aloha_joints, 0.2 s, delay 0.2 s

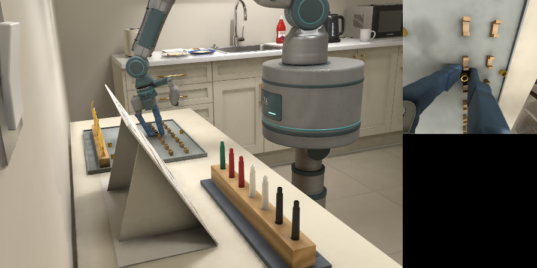R joints 16 61 94 0 39 -91, 527 -148 21, -22 6 -97, -94 25 23, 19. Torso joints 275. Base. Camera 785 1216 444, -28 -91 -30, -95 30 -4
[0.288, 1.058, 1.635, -0.006, 0.673, -1.594, 0.21, 0.275, 0.000, 0.000, 0.000]

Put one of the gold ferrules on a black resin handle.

[0.289, 1.063, 1.633, -0.006, 0.672, -1.595, 0.00, 0.275, 0.000, 0.000, 0.000]
